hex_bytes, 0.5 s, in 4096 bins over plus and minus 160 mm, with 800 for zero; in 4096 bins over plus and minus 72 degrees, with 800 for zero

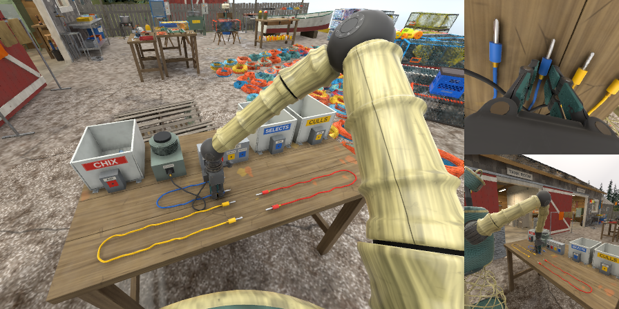R -67 650 521, 1 100 -1, 33 -1 -94, 23. Base. Head -11 40. Camera 1489, 0 64 77, 100 0 0

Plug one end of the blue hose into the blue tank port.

80580373A800800800FFF800800800800800
